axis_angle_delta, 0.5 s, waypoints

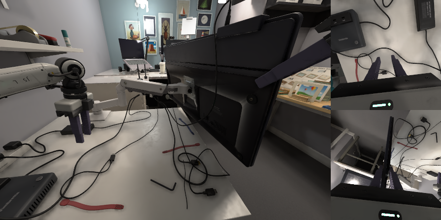R 459 -201 352, 72 21 -66, -42 89 -18, 24. L 476 384 112, -6 12 -99, 98 20 -3, 41. Base. Head 7 26. Camera 161 11 401, 89 11 -44, 12 -99 0

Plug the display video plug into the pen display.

right position: 0.0 0.0 0.0; rotation: -0.41 -0.88 -0.25 0.1; gripper: 0.0
left position: -0.5 -20.7 0.0; rotation: -0.97 -0.20 -0.14 14.7; gripper: 3.6
base: 0.0 0.0 0.0
